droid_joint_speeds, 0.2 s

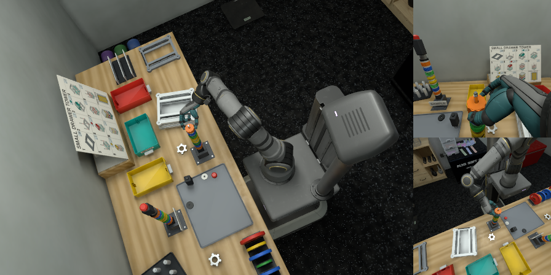R joints 30 22 -50 107 72 86 -65, 325 -277 1056, 28 65 -71, 92 -40 0, 23, tips 13 14 105, 13 63 106, 6 37 55. Torso joints 556. Base. Camera 290 330 2268, -1 -40 -92, -91 38 -16

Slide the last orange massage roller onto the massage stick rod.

[0.32, 0.27, 0.03, -0.35, 0.05, 0.29, -0.01, 0.68, 0.000, -0.007, 0.001, -0.001, 0.007, 0.001, 0.000, 0.000, 0.000, 0.000, 0.000, 0.000, 0.00]
